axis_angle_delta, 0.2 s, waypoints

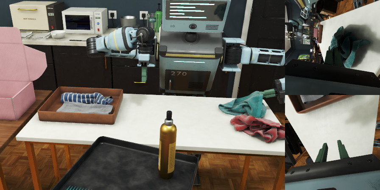R 452 -224 973, 18 0 -98, -98 0 -18, 30. L 392 350 890, -9 -94 -32, 4 32 -95, 3. Base. Camera 1700 -99 1477, -90 -10 -43, -11 99 1

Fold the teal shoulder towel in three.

right position: 0.0 0.0 0.0
left position: 0.1 -0.7 3.1; rotation: 0.89 0.00 0.46 2.2; gripper: 0.4
base: 0.0 0.0 0.0
